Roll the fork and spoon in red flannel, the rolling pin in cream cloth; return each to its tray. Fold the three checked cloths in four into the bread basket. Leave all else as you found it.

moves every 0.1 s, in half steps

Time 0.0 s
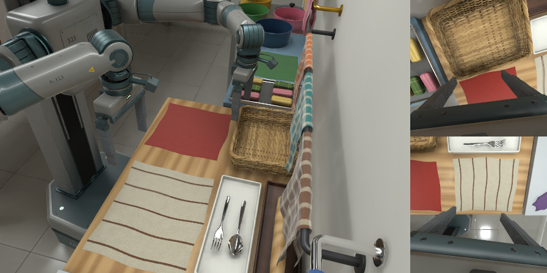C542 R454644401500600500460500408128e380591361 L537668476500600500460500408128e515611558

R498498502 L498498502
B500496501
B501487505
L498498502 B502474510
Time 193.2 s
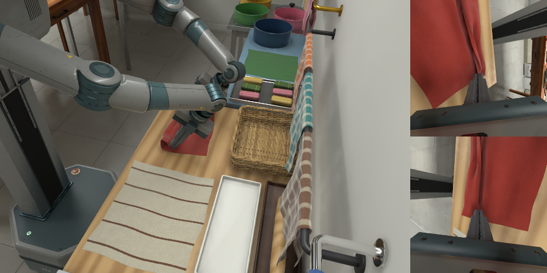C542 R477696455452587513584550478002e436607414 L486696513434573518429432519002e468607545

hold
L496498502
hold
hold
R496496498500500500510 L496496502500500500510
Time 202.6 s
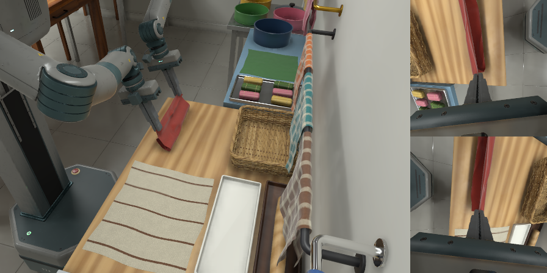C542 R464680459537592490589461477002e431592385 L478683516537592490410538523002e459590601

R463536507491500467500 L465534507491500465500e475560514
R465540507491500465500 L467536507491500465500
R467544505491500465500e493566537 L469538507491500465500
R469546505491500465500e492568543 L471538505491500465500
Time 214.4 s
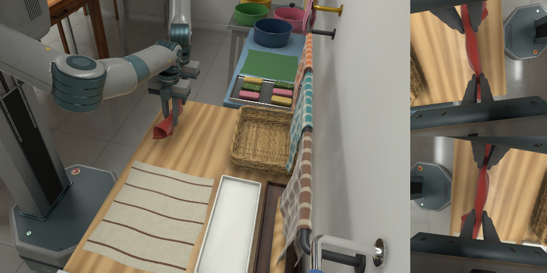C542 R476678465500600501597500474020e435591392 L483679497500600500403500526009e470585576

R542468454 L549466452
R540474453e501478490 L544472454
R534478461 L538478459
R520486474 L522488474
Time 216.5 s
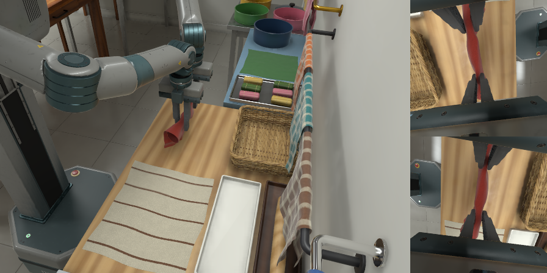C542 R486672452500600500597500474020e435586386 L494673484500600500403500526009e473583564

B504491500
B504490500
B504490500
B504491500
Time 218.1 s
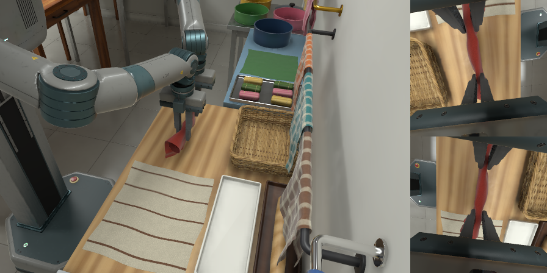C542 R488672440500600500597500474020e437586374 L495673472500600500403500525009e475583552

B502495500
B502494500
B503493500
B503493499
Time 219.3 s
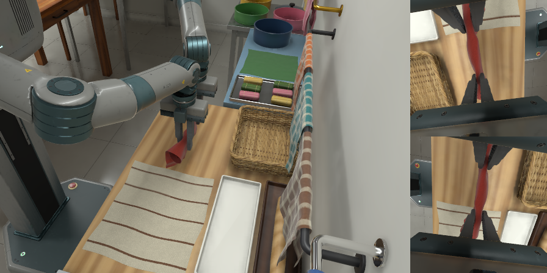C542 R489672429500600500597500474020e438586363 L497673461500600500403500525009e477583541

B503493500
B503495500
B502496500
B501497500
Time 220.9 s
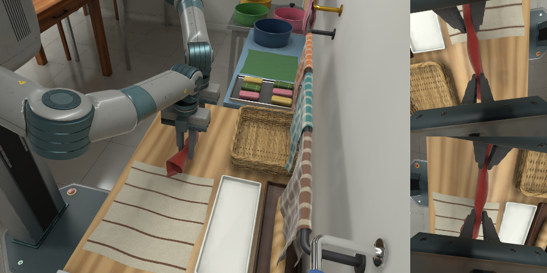C542 R491672420500600500597500474020e440586353 L499673451500600500403500525009e478583531

B504491500
B504491499
B504491499
B503492500
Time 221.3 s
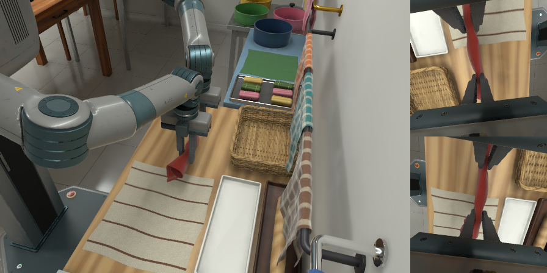C542 R491672415500600500596500474020e440586349 L499672446500600500403500525009e479583526

B503493500
B502494500
B502495500
hold
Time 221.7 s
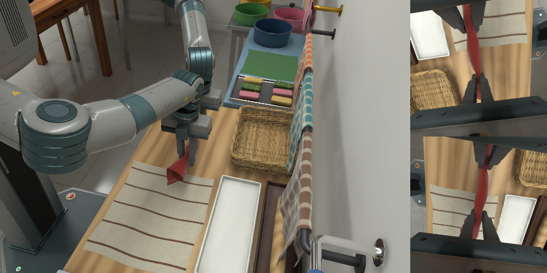C542 R491672412500600500596500474020e440586346 L499672444500600500403500525009e479583524

B501498500
hold
hold
B501498500
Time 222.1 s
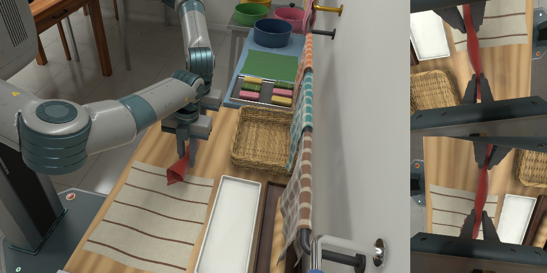C542 R492672412500600500596500474020e440586345 L500672443500600500403500525009e479583523

B502496500
B503495500
B503494500
B503492500
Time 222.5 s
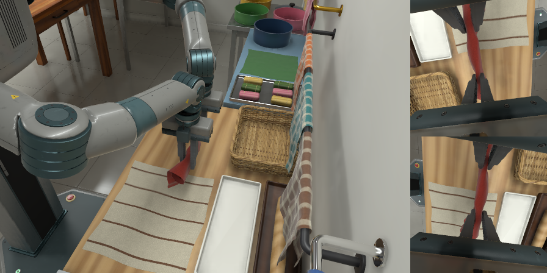C542 R492672409500600500596500474020e441586343 L500673441500600500403500525009e480583521

B503491500
B504491500
B504491500
B504491500
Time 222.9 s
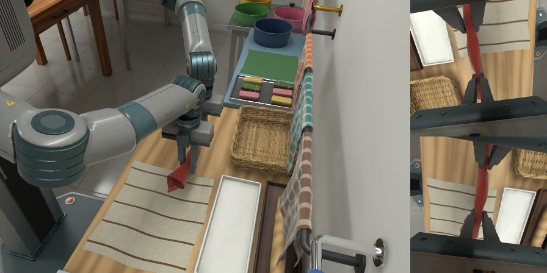C542 R493672405500600500596500474020e441586339 L501672436500600500403500525009e480583517

B504491500
B504491500
B504491500
B503492500
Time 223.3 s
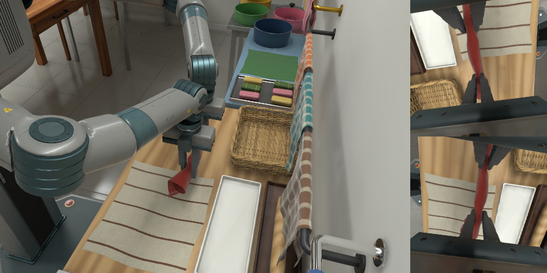C542 R493672401500600500596500474020e442586335 L501672432500600500403500525009e481583512

B503493500
B502494500
B502495500
B501496500
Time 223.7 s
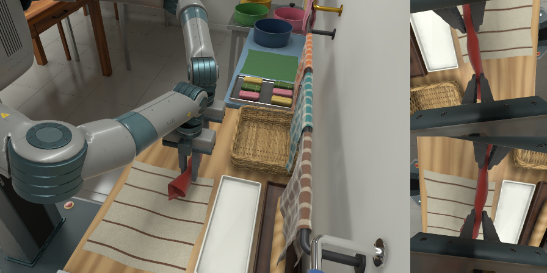C542 R494672398500600500596500474020e442586332 L502672430500600500403500525009e481583510

hold
B501499500
hold
B501498500
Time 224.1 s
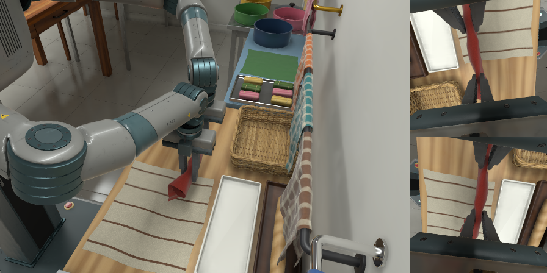C542 R494672397500600500596500474020e443586331 L502672429500600500403500525009e481583509

B501496500
B502494500
B503494500
B504493500
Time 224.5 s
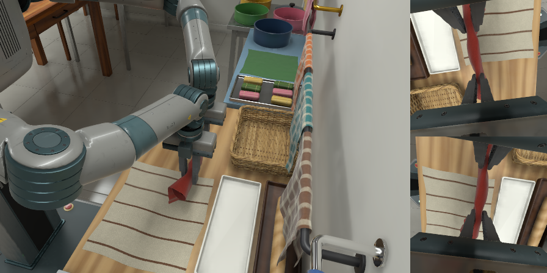C542 R494672395500600500596500474020e443586329 L502672426500600500403500525009e482583507

B504492500
B504491500
B504490500
B504490500
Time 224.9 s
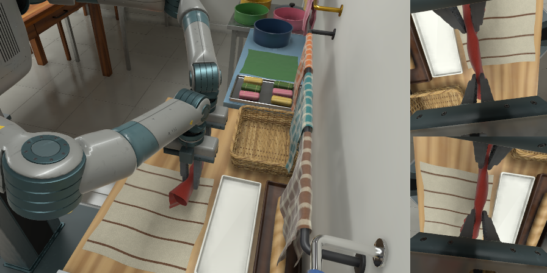C542 R495672391500600500596500474020e444586325 L503673423500600500403500525009e482583502

B503491500
B503491500
B504491500
B504492500
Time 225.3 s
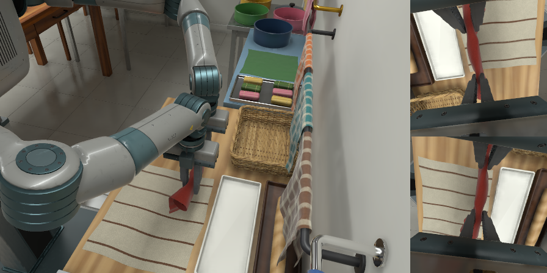C542 R495672386500600500596500474020e444586320 L503672418500600500403500525009e483583498

B503494500
B502495500
B502496500
B501497500
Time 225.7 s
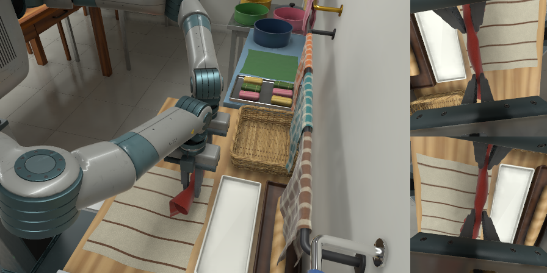C542 R496672384500600500596500474020e445586318 L504672416500600500403500525009e483583496

hold
B501498500
B502497500
B501496500
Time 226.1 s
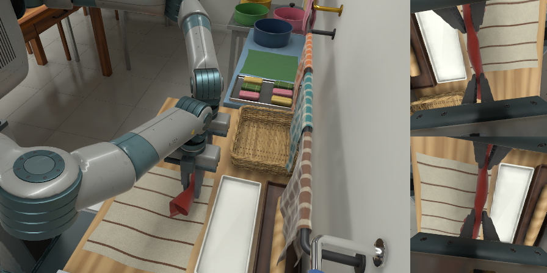C542 R496672383500600500596500474020e445586317 L504672415500600500403500525009e484583495

hold
hold
hold
hold
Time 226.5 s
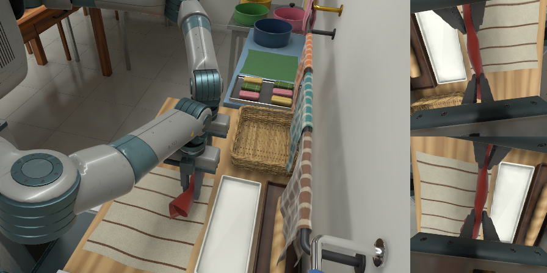C542 R496672382500600501596500474020e445586316 L504672414500600500403500526009e483583494

hold
hold
hold
hold
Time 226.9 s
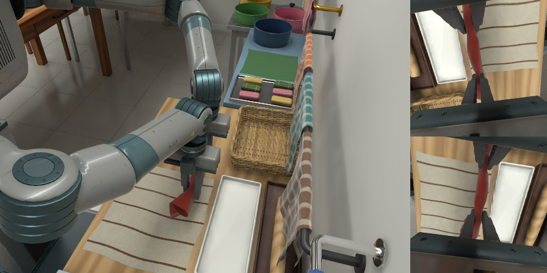C542 R496672383500600500596500474020e445586316 L504673414500600500403500525009e483583494

hold
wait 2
R500498498 L500498498
R511498485498500498500 L513498485498498498500
R527500470498500496500 L527500470499498494500
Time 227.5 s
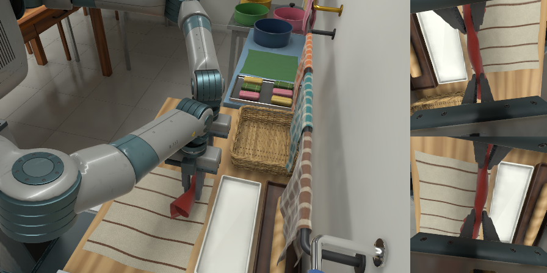C542 R497672381501600500596499474020e445586316 L505673413501600500403501525009e484583493

R544502454499500492500 L544502454499498492500
R555504445499498492500 L557504445499500490500
R562506441497498490500 L564506441497500490500
R564506441497500490500 L563506443497498490500
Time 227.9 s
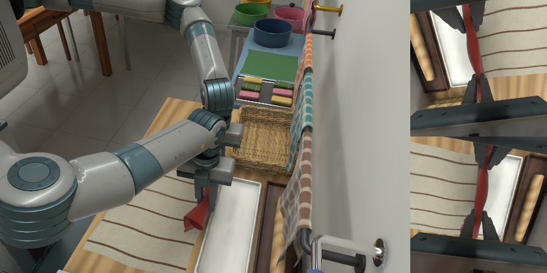C542 R507673372505600499596495474020e444586315 L515674404505600499403505526009e484584484

R563510445497500490500 L565508446495498489500
R563512449497500490500e505506512 L565512450497498488500e498512430
R563518451497500490500e506508519 L562516453497498488500e498512430
R558522455497500490500 L560520457497498490500
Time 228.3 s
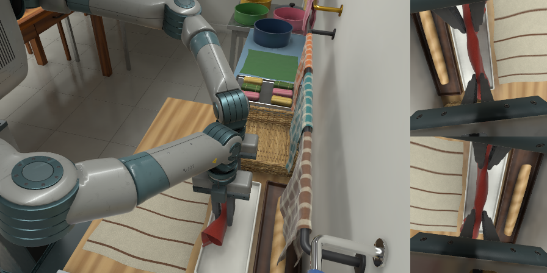C542 R518676363510599498596489474020e444587316 L526676395511599497404511525009e484586473

R549526464497500492500 L551524464497500492500
R541528472497500492500 L543528472497500492500
R532532481 L532534481
R523536486 L523536488
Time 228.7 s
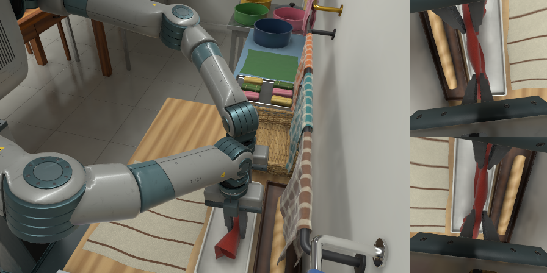C542 R526681359514599497596486474020e445590319 L534682390515599496404515525009e483590465

R509536495 L511534495500498498500
R496534500500500502500 L498532500502498502500
R486530505502500504500 L486530505502498504500
R477528506501500508500 L477526506501500508500
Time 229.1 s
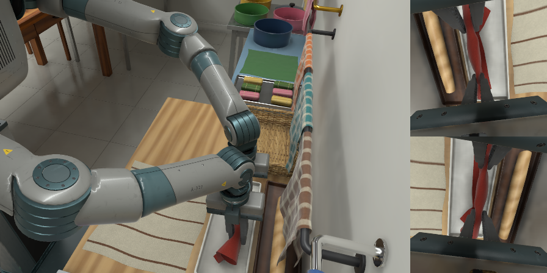C542 R526688358513599497596487474020e445594322 L534688390513599496404514525009e482594462

R471526507503500510500 L471524507503500510500
R467522509503500510500 L469522509503498510500
R467520509503498510500 L469520507503498510500
R467518507503498510500 L469518507503498510500
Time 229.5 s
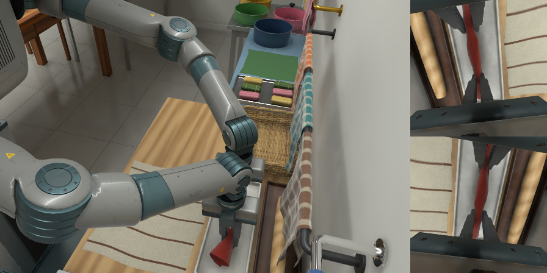C542 R521692360507600499596493475020e444597323 L529692391507600498403507525009e481597461

R471516507503500510500 L473516508503500510500
R475512508501500510500 L477512506501500510500
R481508506501500508500 L484508505501498508500
R486504505 L488504505
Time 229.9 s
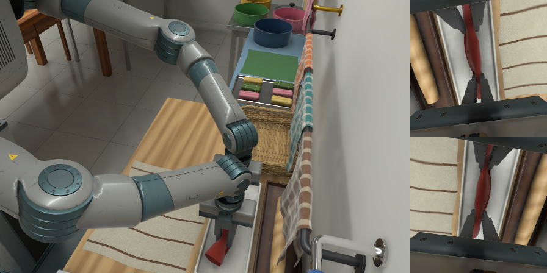C542 R518694361501600500597499474020e444599324 L526695392501600499403501525009e480599460

hold
hold
hold
hold
R498500500500500500492 L500498500502500502510
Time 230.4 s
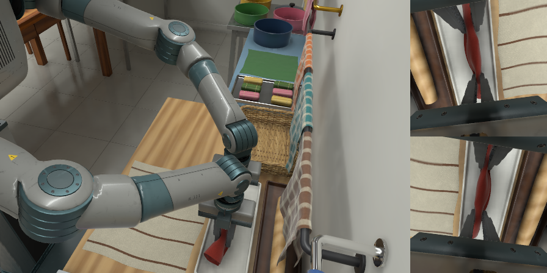C542 R517694361501600500597499474020e444599324 L525695392501600500403501525009e480599460

R500500500500500500512 L502498498502500502513
R504498498 L504498498
R508498497500500500531 L506496497500500500512
R512496495 L510496497
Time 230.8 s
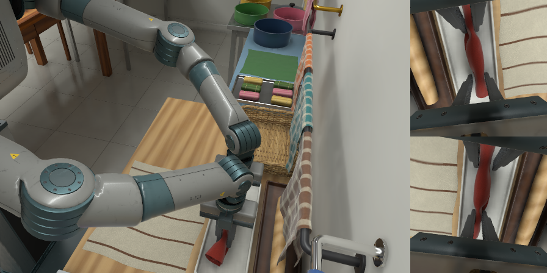C542 R518695360500600500597500474019e445600325 L526695392500600500403500525034e480599458

R514496497500500500539 L512496497500500498508
R516496495 L512496497
R516494495 L512496497
R512492495 L512492497
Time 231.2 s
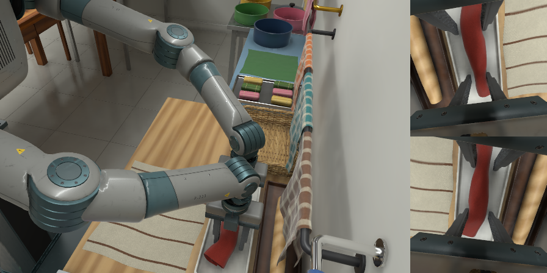C542 R521694359500600500597500474056e446600328 L529695391500600500403500525042e479599456

R510490497 L512490497
R508486499 L508488499
R504482498500500500505 L506484499498500500507
R498476500500500498500e504484498 L500478502e504486496
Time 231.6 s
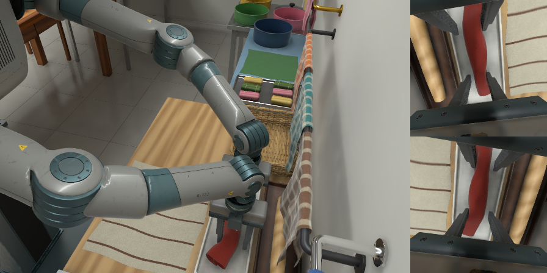C542 R523692359500600500597500474061e447599330 L531693391500600500403500525049e479599454

R492470499498500496510 L496472504498500498511
R486464501499500494500 L489464507499500494500
R482456502499500494500 L485458509499500494500
R480444500499500492500 L485444515499500492500
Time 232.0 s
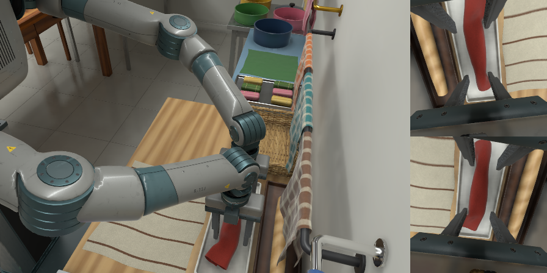C542 R522687359503600499597497474066e446594324 L530688391503600499403503525054e481594459

R480434500497500490500 L484434521497500490500
R482432498497500490500 L486432527497500490500
R484438499497500490500 L489436529497500490500
R488458499 L492456521
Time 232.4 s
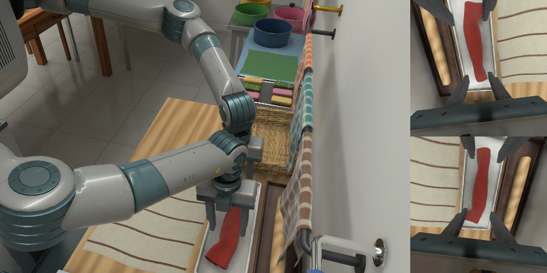C542 R519675359510599497596490474066e444588315 L528676396510599497404510525054e484588471

hold
hold
hold
hold
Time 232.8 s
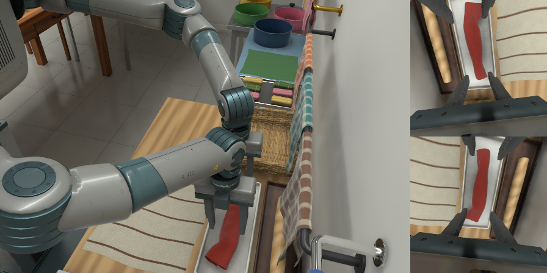C542 R519674359510599497596489474066e443587313 L528675397510599497404510525054e484586473

hold
R496496504
L496496504
hold
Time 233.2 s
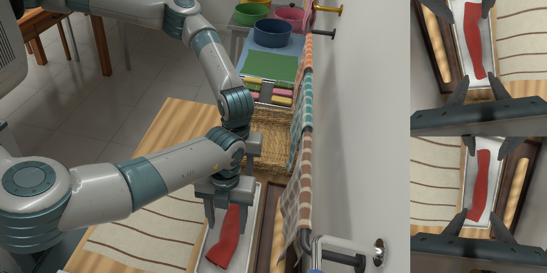C542 R518674359510599497596489474066e443587313 L528675397510599497404510525054e484586473

L498498502
hold
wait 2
R506498503498500496500 L485494511498500498500
R514500505499500490497 L470492521499500494500e501490536
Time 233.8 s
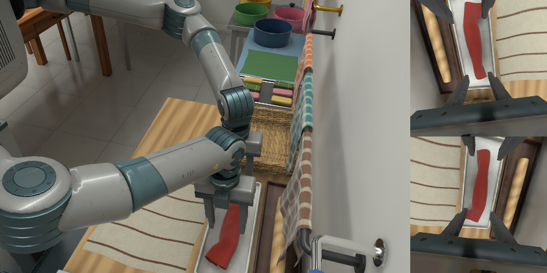C542 R519674359511599497596489474066e443587313 L527675397510599497404511525054e484586474

R523500508497498486500 L453488536497500490500e503486556
R529502511496498482500e509498515 L440488543497500488503
R537504511494500479500e510502521 L429490548495500486500
R541504510494500479500 L423492551495500486500
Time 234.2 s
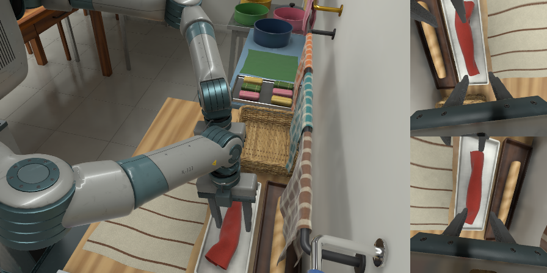C542 R524675361520598495595479476063e444586315 L518673404518598495405518525057e485583486

R541506508496500480500 L417494549495500486500
R541506508496500482497 L413496546495500486500
R546508506496500482500 L405502548497500484500
R550512506495500484500 L399508549496500482504
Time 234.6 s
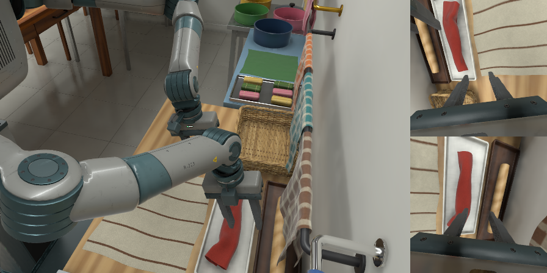C542 R532676362531595492592468476060e445588318 L504672412527596493407528524057e482584499

R554516505495500484500 L391512550496500480500
R556518505495500484500 L387516550494500477500
R556518503495500484500 L383518548494500477500e479554528
R552518503497500486497 L383520546494500477500e478562518
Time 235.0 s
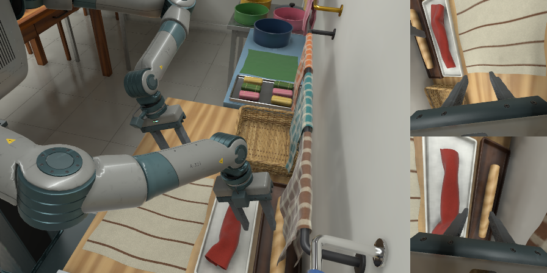C542 R542679363539591490588459477060e447592325 L485675421540591489412541523061e479591507

R546520500497500488497 L388520542494500477500e477570508
R542520500497500490500 L394520541494500477504e474578502
R536518499499500492500 L402522537494500477500e470584495
R528518499499500494500 L409522534494500477505e467588489
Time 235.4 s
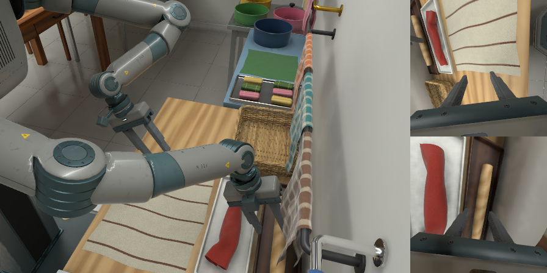C542 R550683363545589488586454478057e448595333 L467679428552584486419554521065e474604508

R522518500 L413524530494500477500e464590481
R518516498498500496497 L417526527494500477500e460592480
R516514497500500496497 L428526522496500480500e451592492
R512516497 L436526518496500482500e441590505
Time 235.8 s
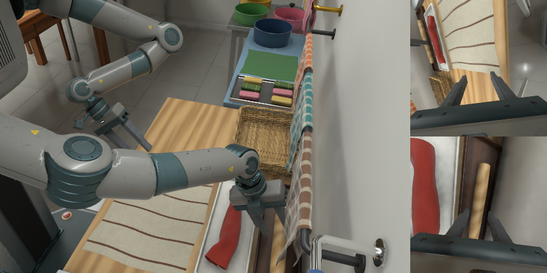C542 R554687363546588488585452478054e449598338 L453684433563576483426565519067e467621505

R510516499 L449524513497500486500e436580518
R506516499 L455526512497500488500e438570524
R504512496 L467522509e448552523
R502510498 L475518506499500494500e460538520
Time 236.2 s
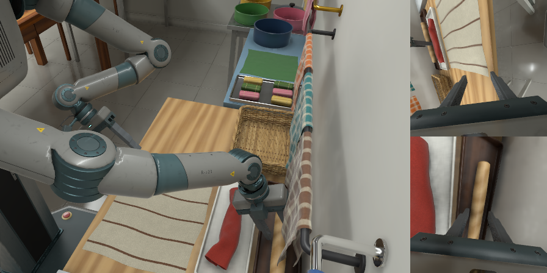C542 R556689363547588488585452478054e449601343 L445688435568571482431570518067e456634508

L486510503
R498502498
hold
hold
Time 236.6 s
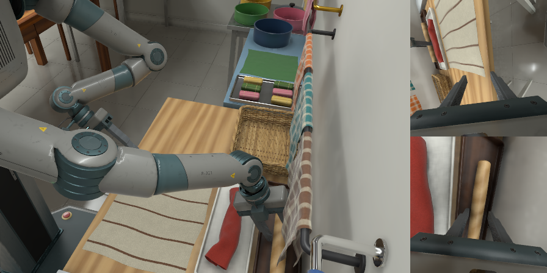C542 R557691363547587488585452478054e449602345 L443690436569570482433572517067e453637509

hold
hold
hold
R496496498 L498498498
hold
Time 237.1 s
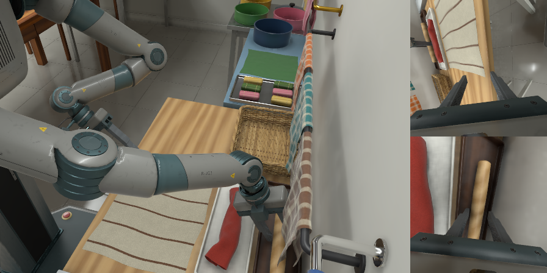C542 R557691363547587488585452478054e449602345 L443690436569570482433572517067e453637510

R494494497 L498500496
hold
R494496497
hold
